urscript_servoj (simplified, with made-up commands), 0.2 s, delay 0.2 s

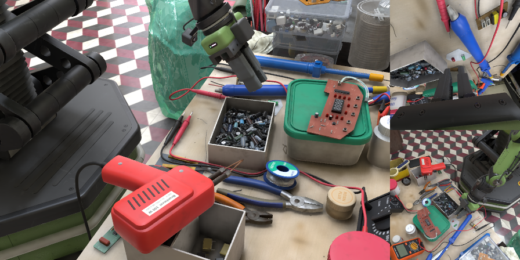R joints -41 104 -17 70 11 -18 56, 490 171 66, 59 -2 -81, 9 100 3, 16. Torso joints 16. Camera 664 -508 494, -32 72 -61, 92 38 -4
servoj([-0.7191, 1.8075, -0.2980, 1.2261, 0.1955, -0.3135, 0.9715])
rq_move(213)
set_torso([0.016])

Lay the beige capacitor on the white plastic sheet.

servoj([-0.7189, 1.9162, -0.4142, 1.1219, 0.0925, -0.3934, 0.8398])
rq_move(229)
